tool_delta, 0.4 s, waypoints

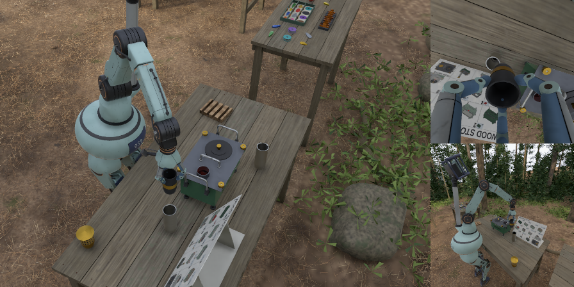R -123 1265 1051, -1 100 -1, 60 1 80, 49, tips 0 -30 145, 28 17 146, -30 18 146. Base. Camera 1575, 3 71 70, 100 -5 0

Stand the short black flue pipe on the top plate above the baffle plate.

R487590456500499437485t500528486i464479478m538478478 B500500500
